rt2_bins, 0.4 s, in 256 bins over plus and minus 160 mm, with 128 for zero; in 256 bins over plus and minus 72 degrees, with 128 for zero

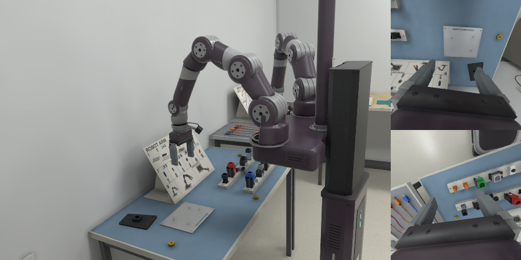R 314 -442 223, 0 0 -100, 0 100 0, 94. L 449 197 262, 0 0 -100, 0 100 0, 94. Base. Camera -402 1143 762, 60 -74 -29, -79 -61 -8

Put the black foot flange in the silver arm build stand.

0 129 128 128 128 128 128 0 129 128 128 128 128 128 0 216 105 136
